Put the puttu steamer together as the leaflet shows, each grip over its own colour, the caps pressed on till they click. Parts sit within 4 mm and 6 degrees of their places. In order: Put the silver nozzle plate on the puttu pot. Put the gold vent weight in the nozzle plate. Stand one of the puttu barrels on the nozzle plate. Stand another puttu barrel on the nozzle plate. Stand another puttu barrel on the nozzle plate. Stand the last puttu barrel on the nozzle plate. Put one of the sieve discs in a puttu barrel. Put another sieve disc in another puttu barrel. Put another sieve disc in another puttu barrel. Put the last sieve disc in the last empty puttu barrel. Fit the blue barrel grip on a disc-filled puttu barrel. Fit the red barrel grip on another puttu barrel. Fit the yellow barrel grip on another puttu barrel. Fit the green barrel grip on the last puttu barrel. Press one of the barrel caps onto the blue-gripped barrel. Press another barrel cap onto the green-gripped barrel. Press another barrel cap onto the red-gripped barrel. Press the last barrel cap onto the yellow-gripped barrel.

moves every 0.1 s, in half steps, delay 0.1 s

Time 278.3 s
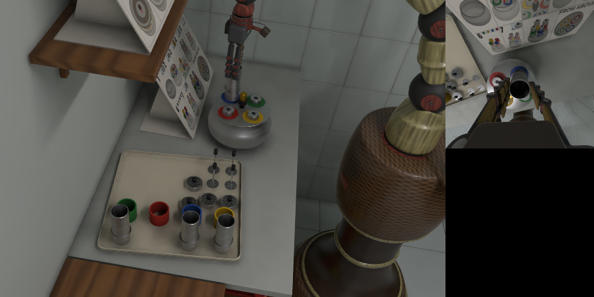C544 R528734581499600501534499594046e616613549

hold
R503496499500500500511
hold
hold
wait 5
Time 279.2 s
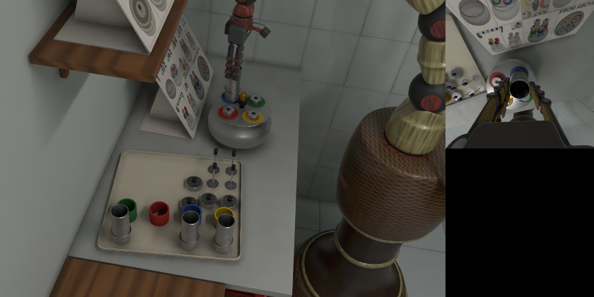C544 R528734581499600501534499594046e616613549

hold
hold
hold
hold
R502484497
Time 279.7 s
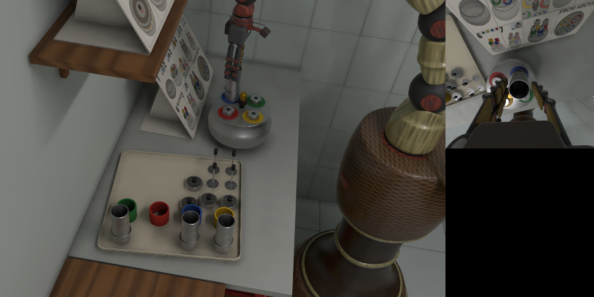C544 R528734581499600501534499594057e616613549

R502468497499500502500
R503452495
R504448489
R502454471
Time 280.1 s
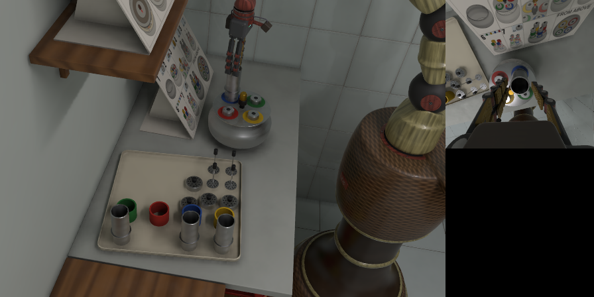C544 R528729581498600500534500594057e618611548

R500468452
R499484428
R499494412
R500502399
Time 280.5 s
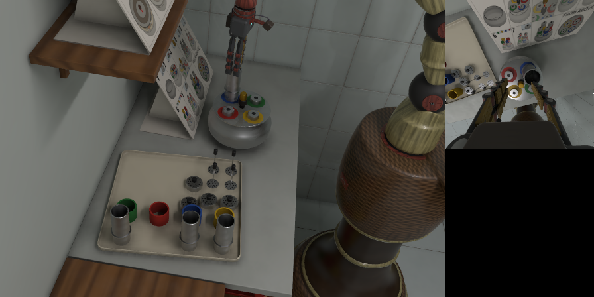C544 R528722569498600501534500594057e622609544

R500506394
R500510392
R500514392498500499505
R500516392
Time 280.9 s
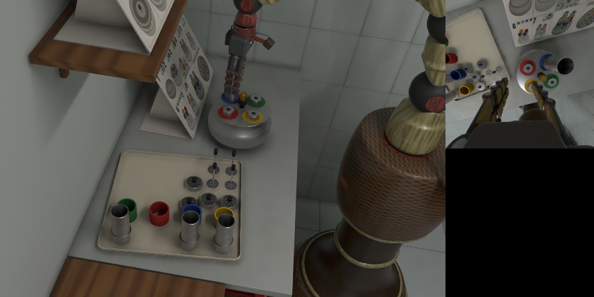C544 R527724546498600501534500594057e623608536

R499518393
R499520396499502502500
R499520396
R499522396
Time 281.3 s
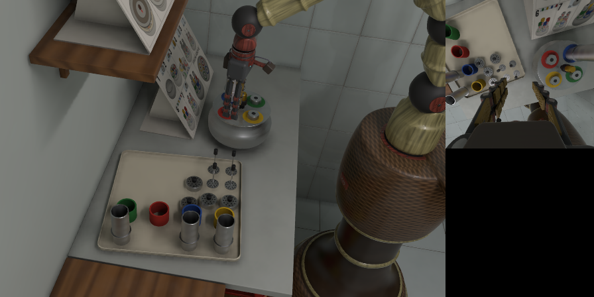C544 R527729523499600501535499594062e621609528

R498524398
R498526398
R498526398
R498528398498500499500
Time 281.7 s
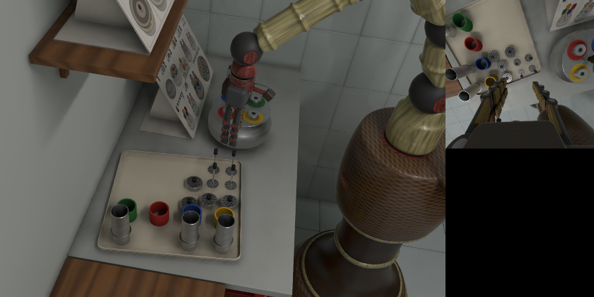C544 R526734504498600501535499594062e617611519

R497528400
R497530400
R497530400497502501500
R499530401
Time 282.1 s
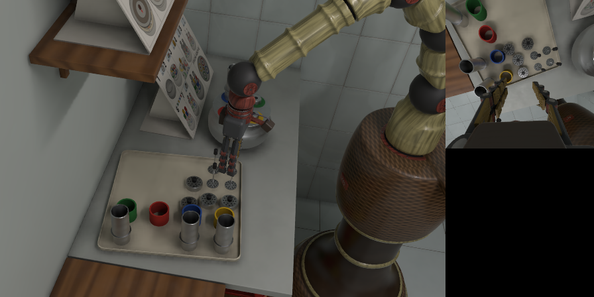C544 R525742478499600502536499593062e612616509

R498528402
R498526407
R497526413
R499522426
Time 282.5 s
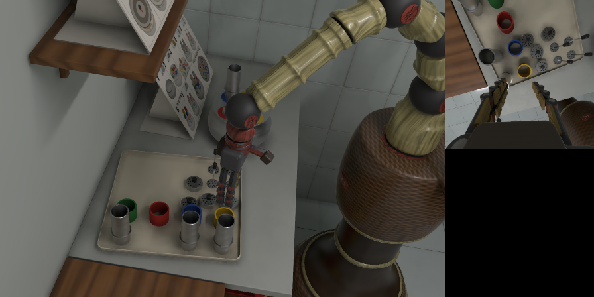C544 R525748460499600501536499593062e607623499

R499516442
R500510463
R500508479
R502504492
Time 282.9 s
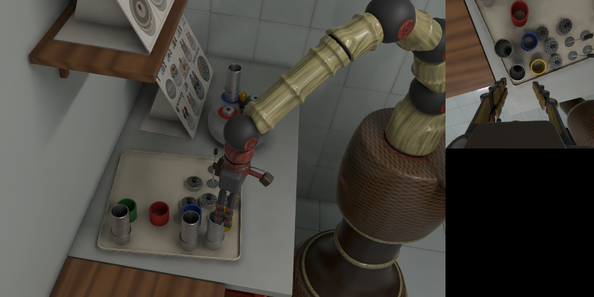C544 R524752446499600501536499593062e604628491

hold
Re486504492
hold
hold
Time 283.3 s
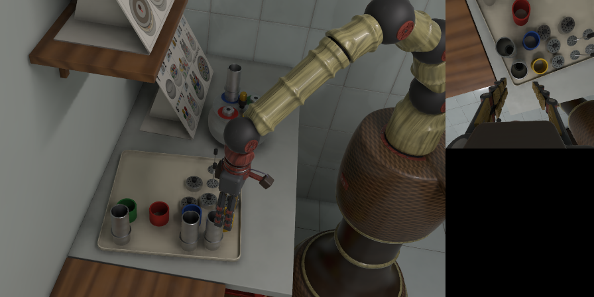C544 R524753445499600501536500593062e604629490

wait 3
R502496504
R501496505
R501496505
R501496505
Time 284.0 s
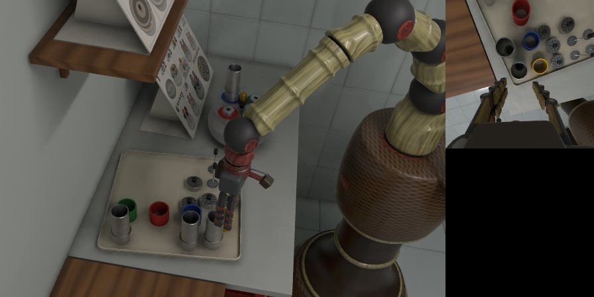C544 R524753445499600500536500593062e603628491

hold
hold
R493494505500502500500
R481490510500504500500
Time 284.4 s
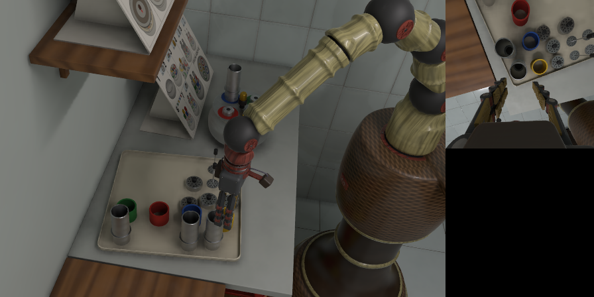C544 R524753446499600500536500593062e603628491

R470490513499506497500
R469492514499508497500
R475496511
R487498506
